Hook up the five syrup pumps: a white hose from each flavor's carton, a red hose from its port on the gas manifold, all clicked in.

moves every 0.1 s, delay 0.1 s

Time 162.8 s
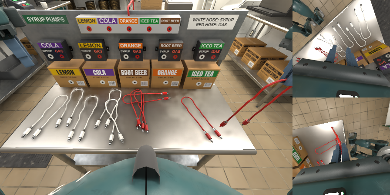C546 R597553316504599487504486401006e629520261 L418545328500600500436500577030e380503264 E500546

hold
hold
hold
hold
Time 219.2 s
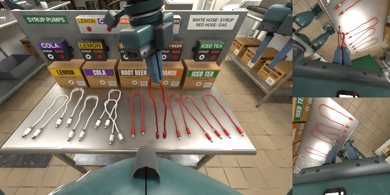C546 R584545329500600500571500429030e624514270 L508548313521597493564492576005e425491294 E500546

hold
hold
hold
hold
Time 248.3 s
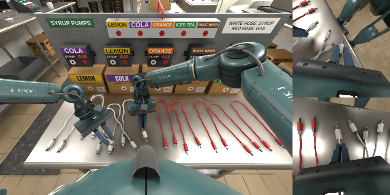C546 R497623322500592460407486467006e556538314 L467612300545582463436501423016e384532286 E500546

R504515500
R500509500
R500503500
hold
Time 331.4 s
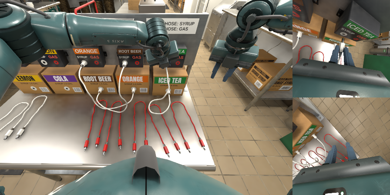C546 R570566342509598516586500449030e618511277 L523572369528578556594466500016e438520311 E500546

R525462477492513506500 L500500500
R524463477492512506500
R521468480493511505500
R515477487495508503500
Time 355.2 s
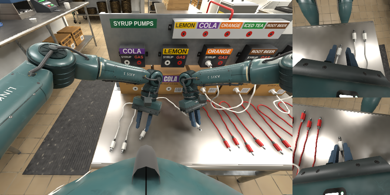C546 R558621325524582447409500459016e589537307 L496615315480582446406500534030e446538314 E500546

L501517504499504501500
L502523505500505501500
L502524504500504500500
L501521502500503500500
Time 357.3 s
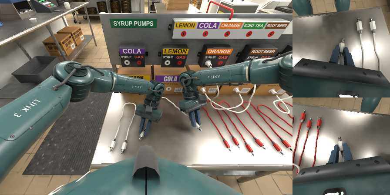C546 R558621325524582447409500459016e590537307 L497629317475581447409500542016e453548313 E500546

R503491489500497500500 L483483494500503500500
R505485483500494500500 L472471491500506500500
R507479480500488500500 L464463489500512500500
R509475479500481500500 L460459489499520500500
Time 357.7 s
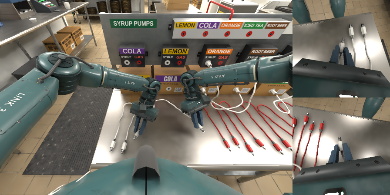C546 R560616319528582450413500451016e594531304 L487620314472582449412500548016e441537314 E500546

R509472482500473500500 L460461490499528500500
R508471487500466500500 L463465493500534500500
R506471492500463500500e500474494 L468470497500538500500e486467492
R504471496500462500500 L471473500500539500500
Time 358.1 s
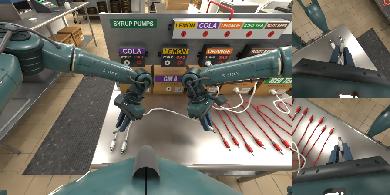C546 R563604312546582467442500418016e597521301 L471604311454582467442500581016e431522311 E500546

R500472502499463500500 L477479504500538500500
R494472508499462500500 L483484511500539500500
R489472515500462500500 L489490517500539500500
R484473521500462500500e492480495 L495496522500538500500
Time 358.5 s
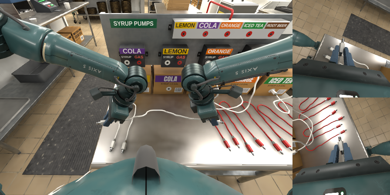C546 R562592314557582498497500400016e596512298 L462596314444583498497500600016e426514308 E500546

R478474526499461499500e491480496 L500501527500538500500
R474474531500462499500e492484496 L504505531500538500500e495494497
R470473536500462500500e497486495 L508509535500539500500
R468474539500461500500e498489495 L511512537500539500500
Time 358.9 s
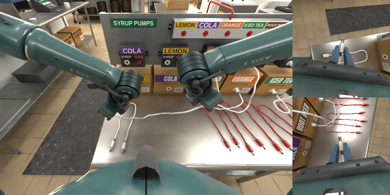C546 R552580326549582530552500415016e593504296 L462597326452583529553500585016e424512306 E500546

R466476542500461500500 L513514540500539500500
R465478545500461500500 L515516545500539500500
R467484549500463500500 L516518548500537500500
R470492552500466500500 L517519551500534500500e486523502
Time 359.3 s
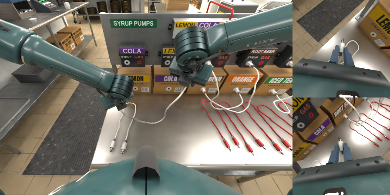C546 R538569345525582552590500457016e593503296 L468603344476583551591501542016e419516306 E500546

R475500551500472500500 L515519551500528500500
R482506546501479500500 L512517546500521499500
R488508536500485501500 L510513536500514499500e499521504
R493508523500491501500 L507508523500508499500e498520503
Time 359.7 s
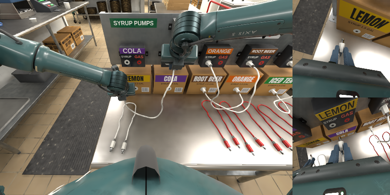C546 R529569364506581558600499492016e591508299 L474610363496583556600501507016e418523308 E500546

R496506512500496500500 L503505513501503500500
L501502505501501500500
hold
hold
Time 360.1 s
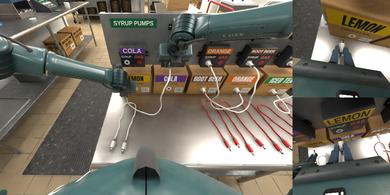C546 R526571370500581558600499500016e590511301 L475613370500583556600501499016e418528309 E500546

hold
L504502501
L508505502
L514509504499500500500
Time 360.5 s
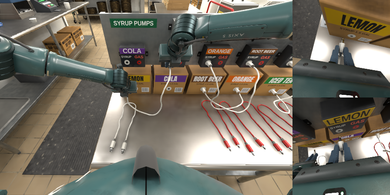C546 R526571370500581558600499500016e590511301 L477614370500583556600500499016e420529310 E500546

L518512506
L518512508
L514511509
L507507509500500499500
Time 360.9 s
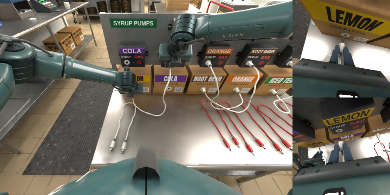C546 R526571370500581558600499500016e590511301 L483618373500583556600501499016e426533312 E500546

L502505509
L500502508
L500501507
L500501507
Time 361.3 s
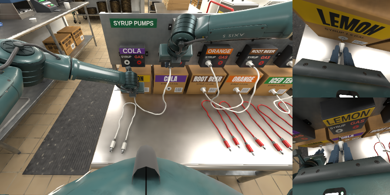C546 R526571370500581558600499500016e590511301 L485620377501583556600500499016e429536312 E500546

L500500508
L500500505501500500500
L500500504
hold
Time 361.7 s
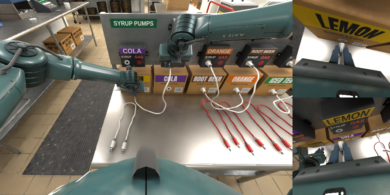C546 R526571370500581558600499500016e590511302 L485620378500583556600500500016e430536313 E500546

hold
L500500507
L500499509
L500499511
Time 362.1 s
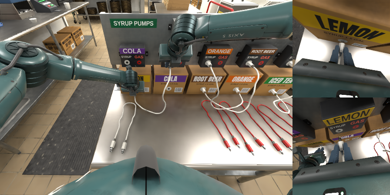C546 R526571370500581558600499500016e590511302 L485620379500583555600500500016e430537313 E500546

L500499513502500500500
L500499516503500500500
L500499517504501498500
L500499516504501492500
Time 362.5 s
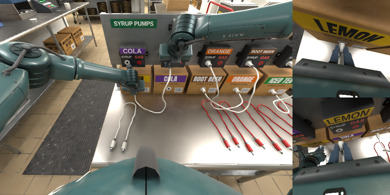C546 R526571370500581559600499500016e590511302 L485620381500583556600500500016e431537313 E500546

L500498513503500485500
L500498513503500481500
L500498513503499483500
L500498513503499496500
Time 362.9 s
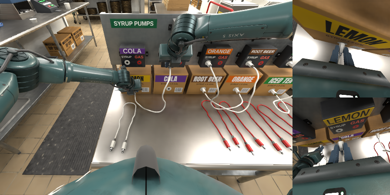C546 R526571370500581559600499500016e590511302 L485621381519581555597477500016e422540311 E500546

L500498513503500510500
L500498513503500517500
L500498513503500517500
L500498513503500510500
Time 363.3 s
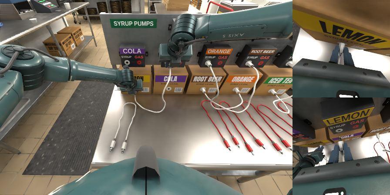C546 R526571370500581559600499500016e590511302 L485621381503583555600497500016e430538313 E500546

hold
hold
hold
L500498514504500493500
L500499515504500485500
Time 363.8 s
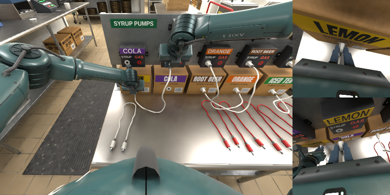C546 R526571370500581559600499500016e590511302 L485621381501583555600499500016e430538313 E500546

L500499515503500480500
L499499515503499482500
L499499515504499496500
L499498515504499510500
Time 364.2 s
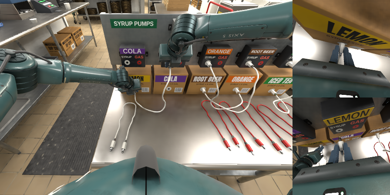C546 R526571370500581559600499500016e590511302 L485621381520581555597476500016e422540312 E500546

L499498515504500517500
L500499514504500518500
L500499509503500511500
L500499504502500504500
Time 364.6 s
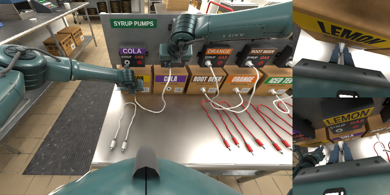C546 R526571370500581559600499500016e590511302 L485621381501583555600499500016e431538313 E500546

R500501502 L500500501
L500500499501500500500
hold
hold
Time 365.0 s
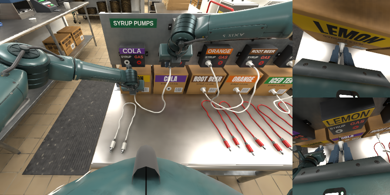C546 R526571370500581558600500500016e590511301 L484621380500583556600500500016e430538313 E500546

R500503502
R499507505
R499509509501500500500
R500510511
R500508511e495502503
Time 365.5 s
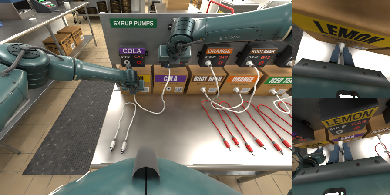C546 R526574373501581559600499500016e588513303 L485621381500583556600500500016e430538313 E500546

R500505509
R500502507
R501502506
R501500507
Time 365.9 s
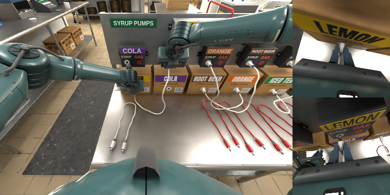C546 R526576377501581559600499500016e587514304 L485621381500583556600500500016e430538313 E500546

R500499507501500500500
R500500506 L500500498
hold
hold
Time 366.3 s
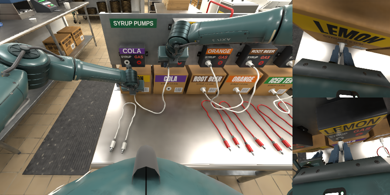C546 R527576379501581559600499500016e586514305 L484621381500583556600500500016e430538313 E500546

R500500506
R500500509
R500499511502500501500
R499499512
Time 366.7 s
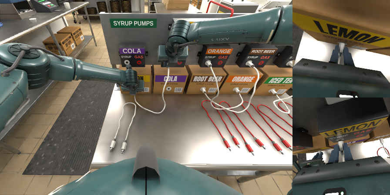C546 R527576380501581559600500499016e585514305 L484621381500583556600500500016e430538313 E500546

R500499515503499500500
R500499516504499501500
R500499516504500509500
R500499514503500516500
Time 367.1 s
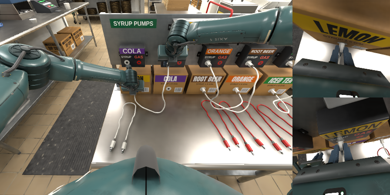C546 R527576382497581559600504499016e586516305 L484621381500583556600500500016e430538313 E500546

R499499512503500519500
R499499512504501517500
R499499512504501505500
R499499512503500491500
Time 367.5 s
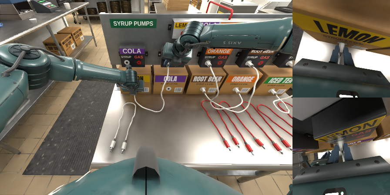C546 R526576382483579559598522500016e593519303 L484621381500583556600500500016e430538313 E500546

R499499512503500483500
R499499512504500483500
R499499512504500489500
hold
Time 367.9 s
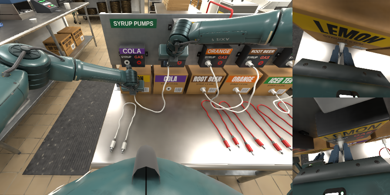C546 R527576382500581559600500499016e585516306 L484621381500583556600500500016e430538313 E500546

hold
R499499513504499508500
R499499514504500516500
R499499514504500520500
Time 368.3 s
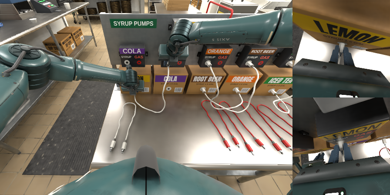C546 R527576382495581559600506500016e586516306 L484621381500583556600500500016e430538313 E500546

R499499514504500518500
R500499514504500505500
R500499514504501490500
R500499514504500483500e473487509
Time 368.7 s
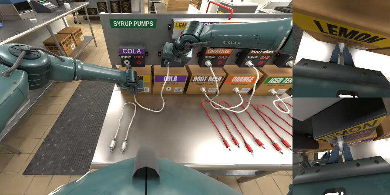C546 R527576382487580559599516499016e591519304 L484621381500583556600500500016e430538313 E500546

R500499513504500483500e472488509 Le501494501
R499499509503500489500
R499500504502499496500
R499500501
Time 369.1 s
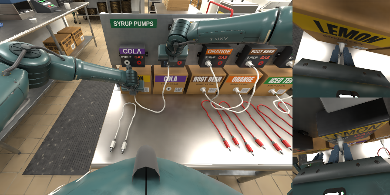C546 R527576382500581559600500500016e585515305 L484621381500583556600500500016e431537313 E500546

R499500499501500500500
R499500498
hold
hold
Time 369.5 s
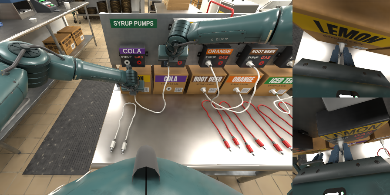C546 R527576381501580559600500499016e585515305 L485621380500583556600500500016e431537313 E500546

R499500498500500500514 L499500499499500500514
hold
hold
hold
